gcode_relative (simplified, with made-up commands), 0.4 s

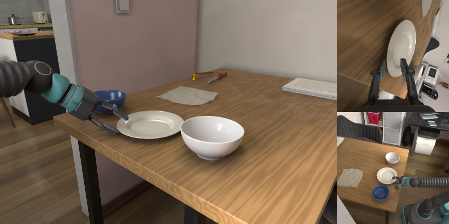R 388 -184 34, 51 -59 -63, 41 -48 78, 38. Camera -169 -537 322, 87 32 -37, 34 -94 0

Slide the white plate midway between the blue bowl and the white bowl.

G91 G1 X-5.1 Y6.2 Z2.1 A0.0 B0.0 C0.0 S38.3
